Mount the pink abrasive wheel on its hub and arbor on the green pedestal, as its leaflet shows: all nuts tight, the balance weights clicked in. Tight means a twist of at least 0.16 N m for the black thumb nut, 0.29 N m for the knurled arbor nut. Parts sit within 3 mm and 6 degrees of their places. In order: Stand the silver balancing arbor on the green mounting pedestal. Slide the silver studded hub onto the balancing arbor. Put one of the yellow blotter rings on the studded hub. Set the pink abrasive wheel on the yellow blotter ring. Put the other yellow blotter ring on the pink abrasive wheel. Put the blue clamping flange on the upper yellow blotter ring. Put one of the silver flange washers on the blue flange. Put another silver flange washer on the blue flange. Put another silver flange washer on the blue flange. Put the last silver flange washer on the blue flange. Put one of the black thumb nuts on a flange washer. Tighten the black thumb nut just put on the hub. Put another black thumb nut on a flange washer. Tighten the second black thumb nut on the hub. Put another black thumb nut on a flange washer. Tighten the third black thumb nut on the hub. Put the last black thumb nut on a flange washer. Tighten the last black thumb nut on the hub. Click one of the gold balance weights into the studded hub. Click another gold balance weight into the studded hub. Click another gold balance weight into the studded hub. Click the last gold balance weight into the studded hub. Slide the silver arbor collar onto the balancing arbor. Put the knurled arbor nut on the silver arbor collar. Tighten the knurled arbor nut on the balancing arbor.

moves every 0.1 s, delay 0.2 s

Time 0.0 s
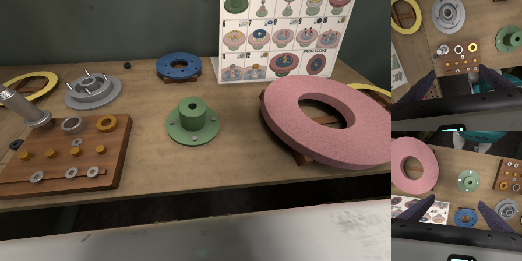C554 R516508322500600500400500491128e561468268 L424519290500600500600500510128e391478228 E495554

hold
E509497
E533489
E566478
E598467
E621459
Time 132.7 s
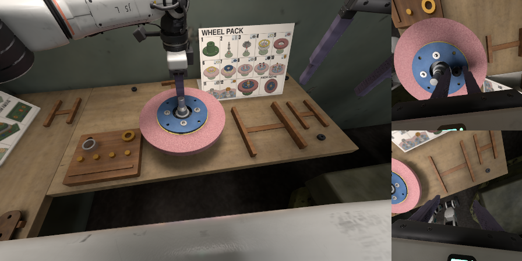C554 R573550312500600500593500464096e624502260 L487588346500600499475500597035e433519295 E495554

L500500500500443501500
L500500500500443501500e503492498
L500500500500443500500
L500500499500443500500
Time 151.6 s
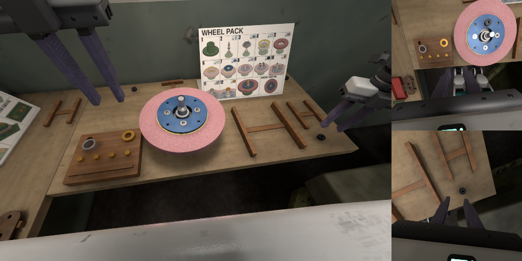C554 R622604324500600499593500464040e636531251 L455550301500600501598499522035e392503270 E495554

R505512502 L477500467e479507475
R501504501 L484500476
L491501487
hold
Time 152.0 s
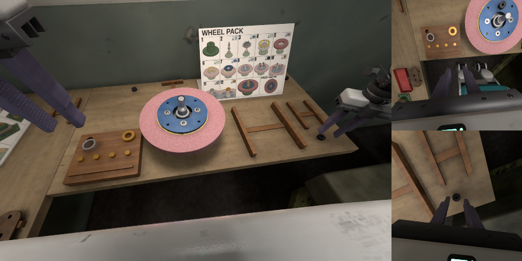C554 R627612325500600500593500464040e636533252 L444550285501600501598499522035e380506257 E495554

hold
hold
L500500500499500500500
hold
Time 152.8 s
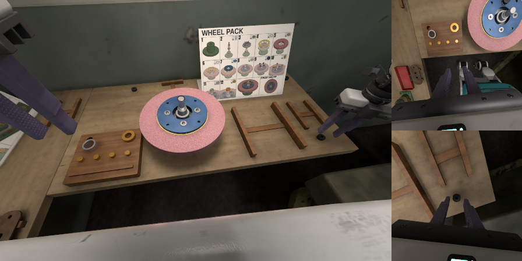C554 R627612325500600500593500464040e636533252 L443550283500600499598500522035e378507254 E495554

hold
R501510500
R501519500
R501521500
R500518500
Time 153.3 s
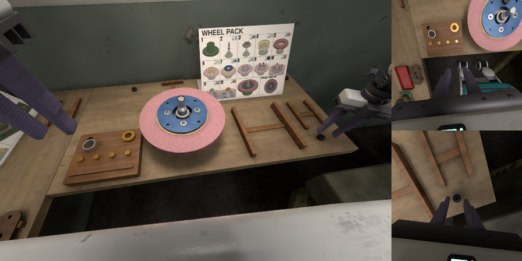C554 R627614326500600500593500464040e636533252 L443550283500600499598500522035e378507254 E495554

R500510499
R500503499
hold
R500500500500499500460
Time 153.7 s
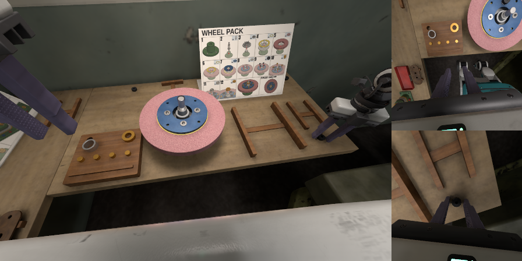C554 R627622325500600500593500464040e636534254 L443550283500600499598500522035e378507254 E495554

hold
hold
hold
hold
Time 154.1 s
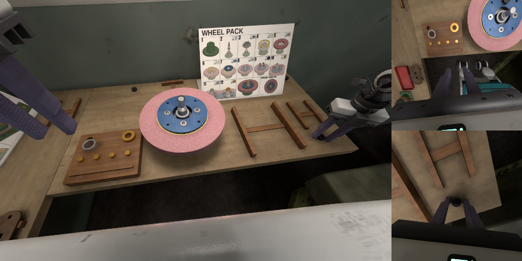C554 R627622325500600500594500465040e636534254 L443550283500600499598500522035e378507254 E495554

hold
hold
hold
R496488500500497500500
R490477500500492500500
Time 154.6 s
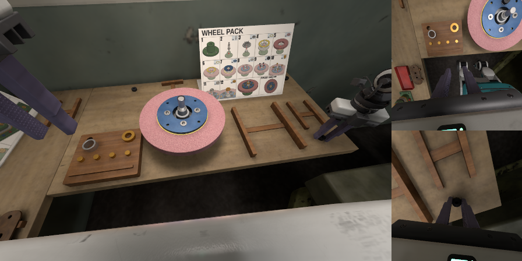C554 R627622325500600500594500465026e636534254 L443550283500600499598500522035e378507254 E495554

R478474499500479500500
R466476499500467500500
R460480498499463500500
R459483498499462500500
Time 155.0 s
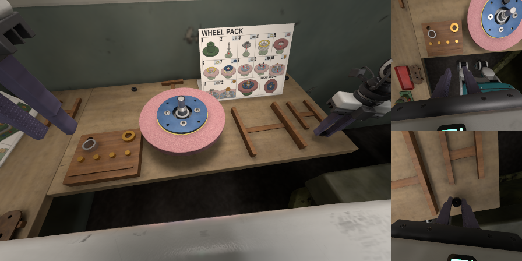C554 R620612325500600501599500488026e636533252 L443550283500600499598500522035e378507254 E495554

R459484499499462501500
R459485499499462501500
R459486498500461501500
R459486498500461501500
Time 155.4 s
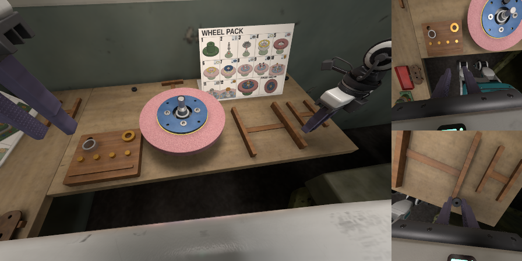C554 R601605325500600500589500545026e634531257 L443550283500600499598500522035e378507254 E495554

R459485498500462500500
R459485498500462500500
R459485498499462501500e486487522
R459486499499462501500e484486523
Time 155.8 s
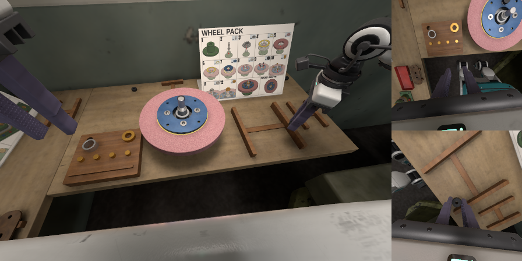C554 R583598324501600500547499588026e631527264 L443550283500600499598500522035e378507254 E495554

R459487499500462501500e483487522
R459488498500462500500e481488523
R459488498500461500500e480490523
R458490498500461501500e477490523 L500500500
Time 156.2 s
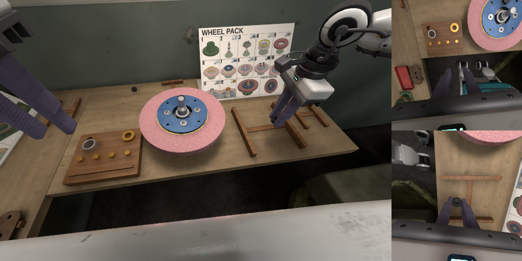C554 R565592323500600500489500599026e624521274 L443550283500600499598500522035e378507254 E495554

R457491499500462501500e475491523
R458492499500462501500e472492523
R458494498500462501500
R457493498500462501500
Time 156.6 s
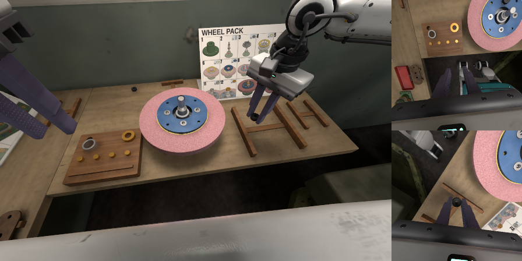C554 R546587322500600500435500576026e613516285 L443550283500600499598500522035e378507254 E495554

R457493498500461500500
R457494499500461500500
R457494499500462501500e465496516
R458494498500462501500
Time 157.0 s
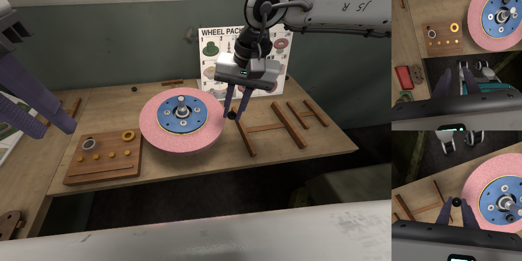C554 R526584321500600499403501525026e599514295 L443550283500600499598500522035e378507254 E495554

R458494498501462501500
R458495498501462501500
R459497499501463500500
R462500499500466500500
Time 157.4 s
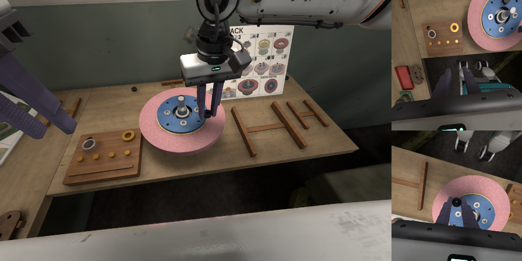C554 R507582321500600499406500467026e582514302 L443550283500600499598500522035e378507254 E495554

R471506499500474501500
R481511499500483501500e483505503
R491507500501491501500
hold
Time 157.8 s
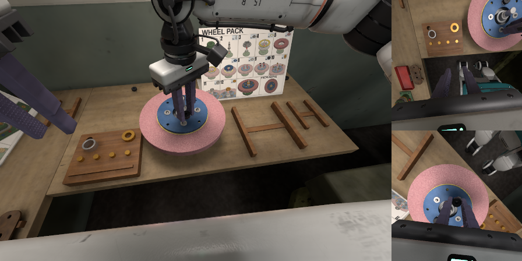C554 R493583320500600499430499428026e567516306 L443550283500600499598500522035e378507254 E495554

R500500500
hold
R500501500
R500503500
R501506500
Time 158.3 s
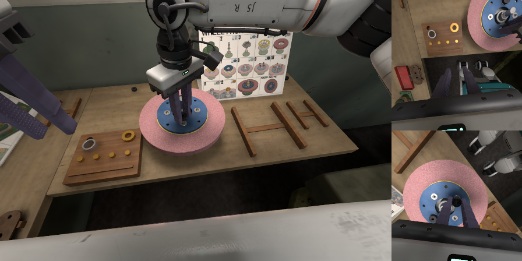C554 R491584320500600500434500425026e565517306 L443550283500600499598500522035e378507254 E495554

R501508499499500499500
R500507500
R500504500500500500500
hold
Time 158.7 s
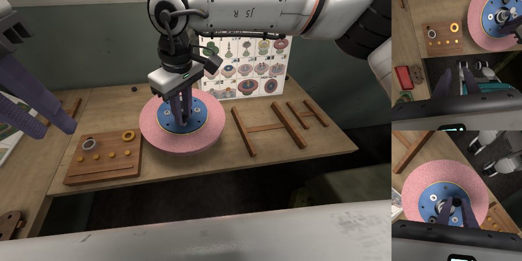C554 R491587320500600499434500425026e565518306 L443550283500600499598500522035e378507254 E495554

hold
R500501500500523500500
R501501500500546500500
R501501500500554500500e500492498
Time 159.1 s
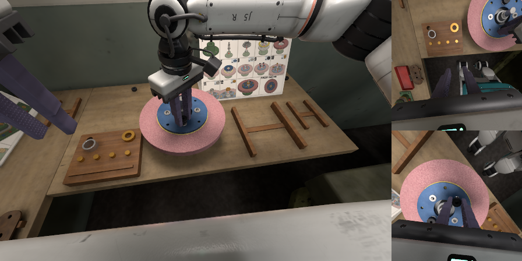C554 R491588320500600499434499425026e565518307 L443550283500600499598500522035e378507254 E495554

R501501500500554500500
R501501500500554499500
R501501500500554499500e498490497
R501501500500554500500
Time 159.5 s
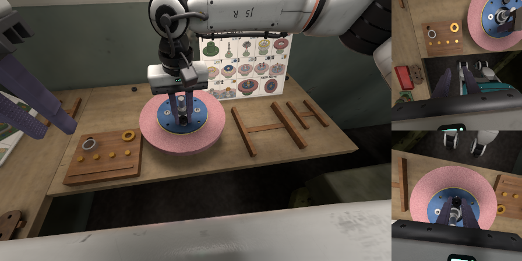C554 R491588320499600500400499492026e565515306 L443550283500600499598500522035e378507254 E495554

R501501499500554499500
R501501499500554499500
R501501499500554499500e497488496
R501501499500554499500
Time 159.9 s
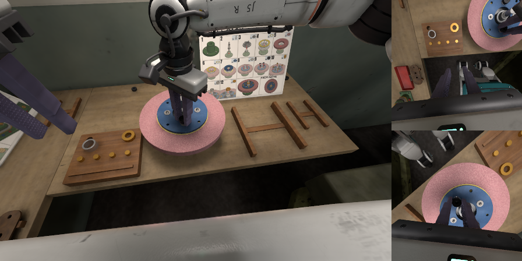C554 R491588320500600500427500569026e564511305 L443550283500600499598500522035e378507254 E495554

R501501499500553499500
R501501499500553500500
R500501499500554500500e495487494
R500501499499554499500
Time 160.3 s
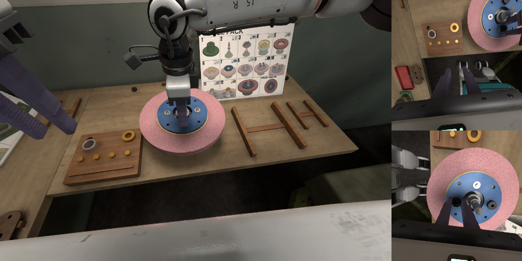C554 R491588320500600500501500600026e563507303 L443550283500600499598500522035e378507254 E495554

R500501499499554499500
R500501499500554500500
R500501499500554500500
R500501499500554499500e491485492
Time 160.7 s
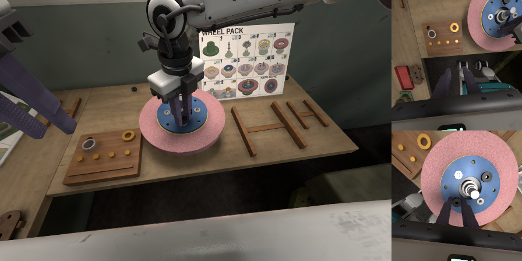C554 R491588320500600500575500566026e561501300 L443550283500600499598500522035e378507254 E495554

R500501499500554499500
R500501499500554500500
R500501500500553500500
R500501500499553499500
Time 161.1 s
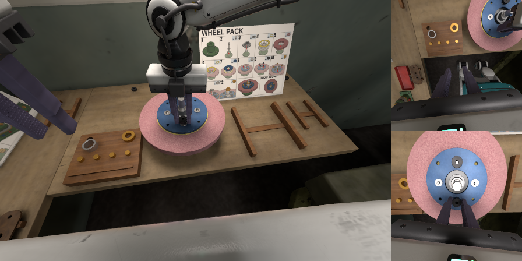C554 R491588320500600500599500488026e558496297 L443550283500600499598500522035e378507254 E495554

R500501500500554499500e486486488
R500501500500554500500
R500501500500550500510
R500501500500531499509
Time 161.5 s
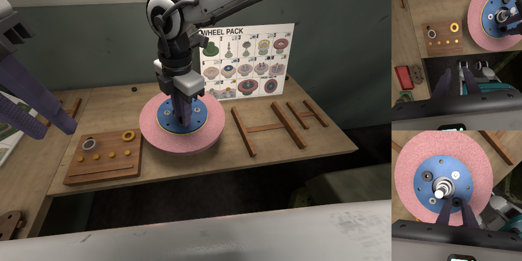C554 R491588320500600500558500419026e554490293 L443550283500600499598500522035e378507254 E495554

hold
hold
hold
hold
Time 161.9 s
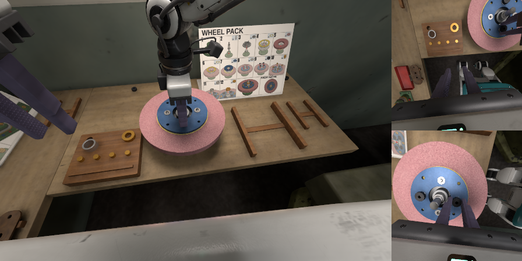C554 R491588320500600499513499401030e550486290 L443550283500600499598500522035e378507254 E495554

R500499500500496500500
R500499500500475500500
R500500500500453500500
R501501500500445500500
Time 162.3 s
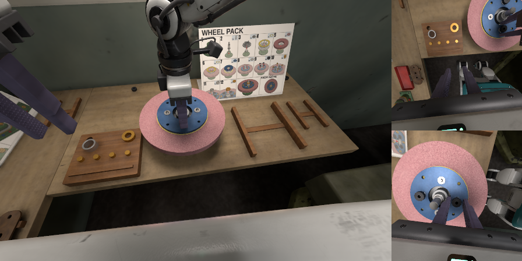C554 R491588320500600499516499401035e551487290 L443550283500600499598500522035e378507254 E495554

R501500500500443500500
R500500500500443501500
R499500500499443501500e509513509
R500500500500443500500
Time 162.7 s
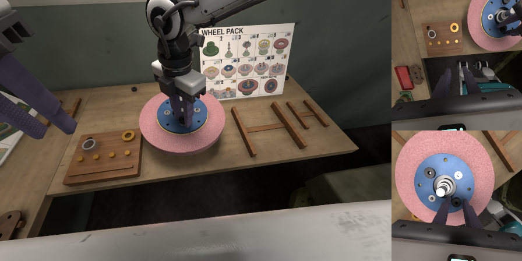C554 R491588320501600500582499442035e556492295 L443550283500600499598500522035e378507254 E495554

R500500500500443500500
R500500500500443500500
R500500501500443501500
R499501500500443500500
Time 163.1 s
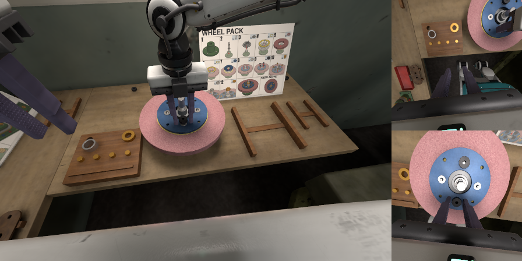C554 R491588320500600500596500527035e560498299 L443550283500600499598500522035e378507254 E495554

R500500499500443500500e503511505
R500500499500443500500
R500500500500443500500
R500500501499443500500
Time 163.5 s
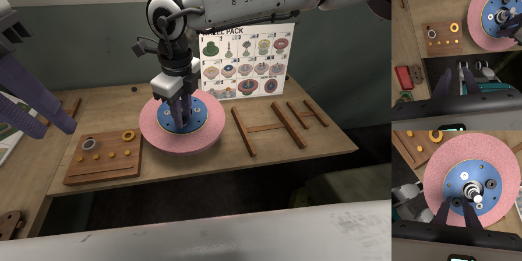C554 R491588320500600500541500591035e562504302 L443550283500600499598500522035e378507254 E495554

R500500500499443500500e503510504
R500501500500443501500
R500500500500443501500
R500500499500443500500
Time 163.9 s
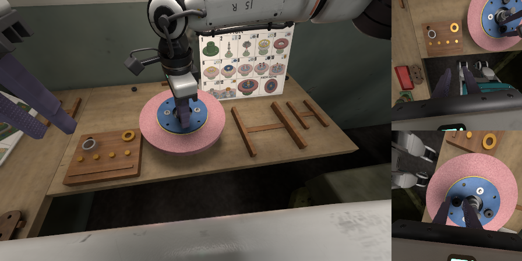C554 R491588320500600499455501589035e564510304 L443550283500600499598500522035e378507254 E495554

R500500500500442500500e499507502
R500501500500442500500
R500500500500443500500
R500500500500443500500
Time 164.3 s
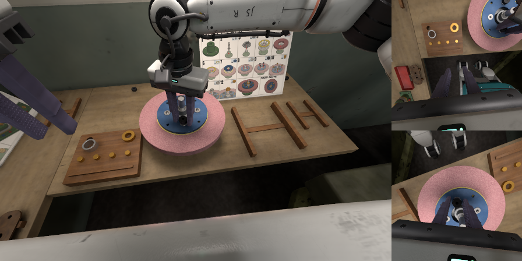C554 R491588320500600499402500521035e565514305 L443550283500600499598500522035e378507254 E495554

R500500500500443500500
R500500500500443500500e500505501
R500500500500447500465
R500500500500467500500
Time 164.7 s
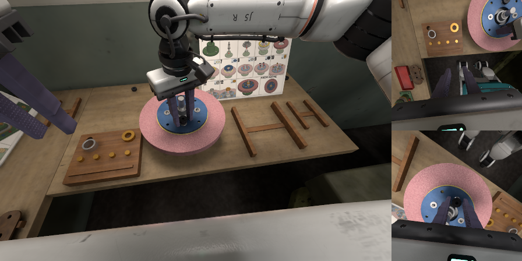C554 R491588320500600499422499438035e565519307 L443550283500600499598500522035e378507254 E495554

hold
hold
hold
R500500500500500500500
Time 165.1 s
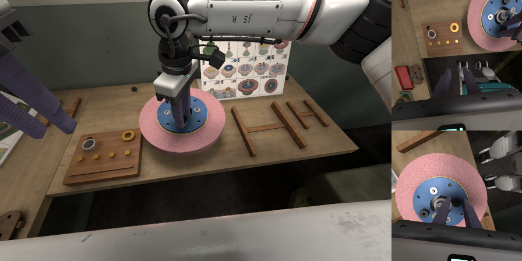C554 R491588320500600499462499407034e565520307 L443550283500600499598500522035e378507254 E495554

hold
hold
R500500500500525500500
R500500500500549500500
R500500500500556500500e500491498
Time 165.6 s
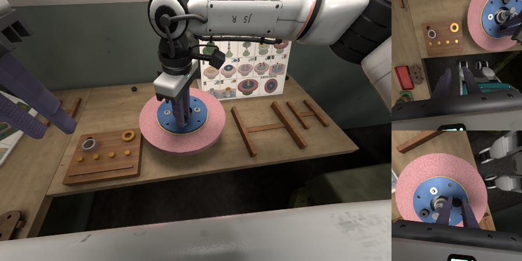C554 R491588320500600499457499410026e565520307 L443550283500600499598500522035e378507254 E495554

R500500500500557499500
R500500500500557499500
R500500500500557499500
R500500500500557499500e499489497
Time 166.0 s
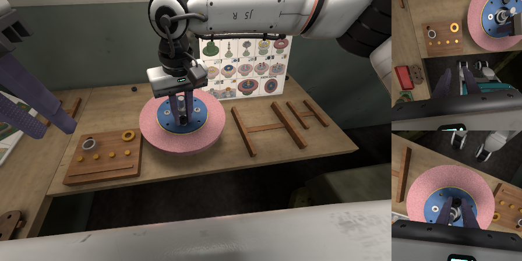C554 R491588320500600499403500474026e565517306 L443550283500600499598500522035e378507254 E495554

R500500500500558499500
R501500500500558499500
R501500500500557499500
R501500500500557499500e496488496
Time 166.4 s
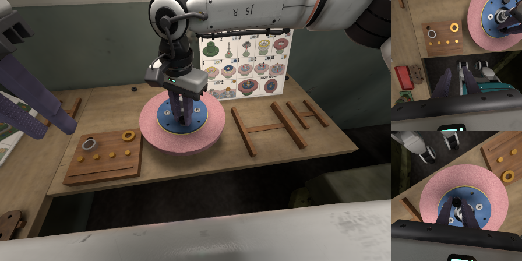C554 R491588320499600499419500559026e564513305 L443550283500600499598500522035e378507254 E495554

R501500500500557499500
R501500500500557499500
R501500500500557499500
R501500500500557499500e494486494
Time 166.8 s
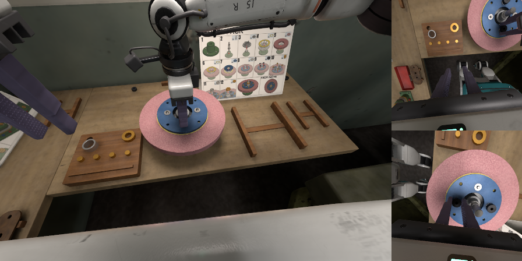C554 R491588320499600500494500600026e564508303 L443550283500600499598500522035e378507254 E495554

R501500499500557499500
R501500499499557499500
R501500499499557499500
R501500499500557499500e492485492
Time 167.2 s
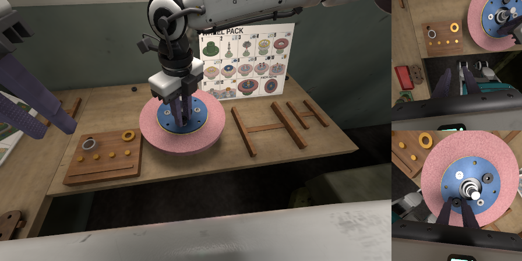C554 R491588320500600500573500568026e562503301 L443550283500600499598500522035e378507254 E495554

R501500499500557500500
R501500499500557499500
R500500499500557499500
R500500499500558499500
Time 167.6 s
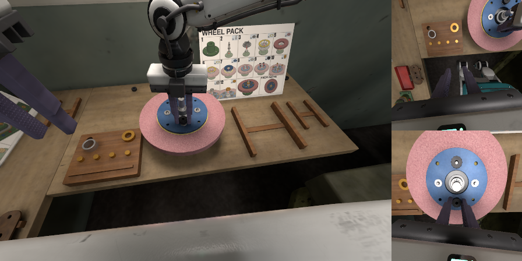C554 R491588320500600500599500487026e559497298 L443550283500600499598500522035e378507254 E495554

R500500499500557499500e487484488
R500500499500557499500
R500500499500553499510
R500500499500532500509
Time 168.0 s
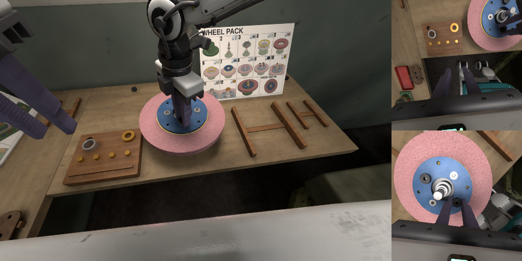C554 R491588320500600500552500415026e555491294 L443550283500600499598500522035e378507254 E495554

R500500499499511500500
hold
R500500501500495499500
R500500500500475500500
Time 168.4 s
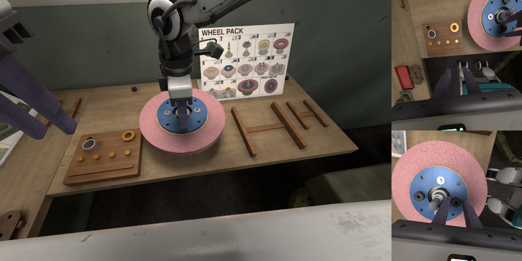C554 R491588320500600499514499401036e552487290 L443550283500600499598500522035e378507254 E495554

R500500500500454500500
R500500501500444500500
R500500501500443500500
R500500500500443501500
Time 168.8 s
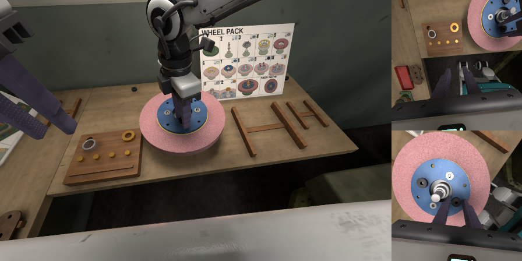C554 R491588320500600499559499419035e554490293 L443550283500600499598500522035e378507254 E495554

R500500500500443501500e509512508
R501500500500443500500
R500500500500443500500
R500500500500443500500
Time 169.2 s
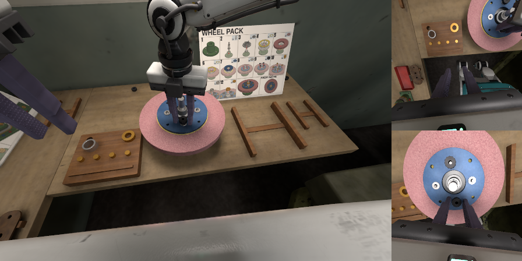C554 R491588320500600499600500494035e558496298 L443550283500600499598500522035e378507254 E495554

R500501500500443500500
R500501500500443501500
R500500500500443501500e505511505
R500500500500443500500
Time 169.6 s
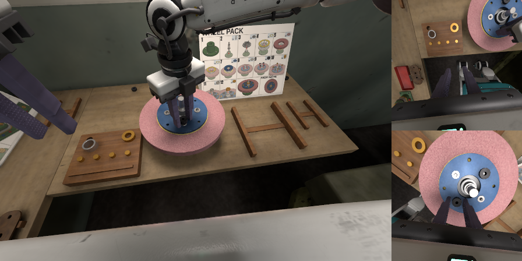C554 R491588320500600500568500574035e561503301 L443550283500600499598500522035e378507254 E495554

R500500500500443500500
R500500500500443500500
R500500500500442500500e502509503
R500500500500442500500
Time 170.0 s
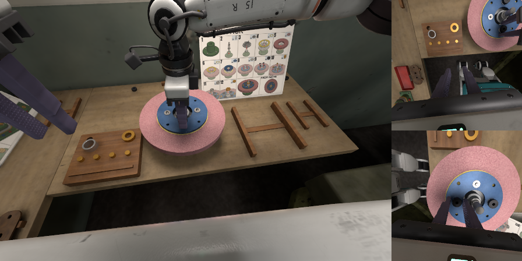C554 R491588320500600500486500599035e563508303 L443550283500600499598500522035e378507254 E495554

R500500500499443500500
R500501500499443500500
R500500500500443500500e501507502
R500500500500443500500
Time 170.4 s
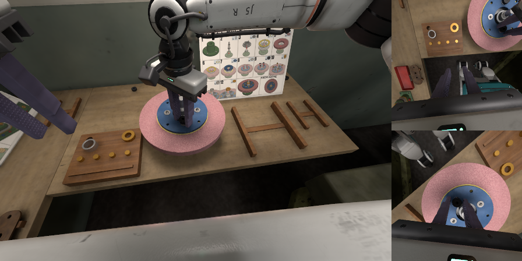C554 R491588320500600499414500551035e564513305 L443550283500600499598500522035e378507254 E495554

R500500500500443500500
R500500500500443500500
R500500500500443500500e500504501
R500500500500443500500
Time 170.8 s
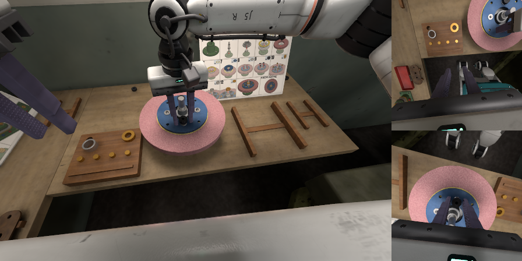C554 R491588320500600499406500466035e565517306 L443550283500600499598500522035e378507254 E495554

R500500500500447500465
R500501500500467500500
R500500500500489500500
hold
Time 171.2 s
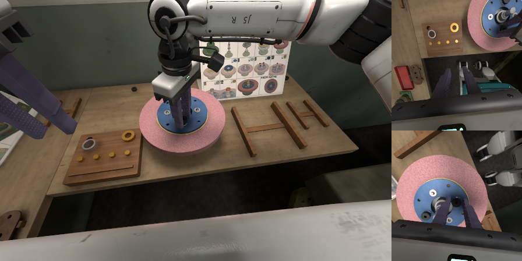C554 R491588320500600499459499409034e565520307 L443550283500600499598500522035e378507254 E495554

hold
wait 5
R500499499500525500500
R500500499500549500500
R500500499500556500500
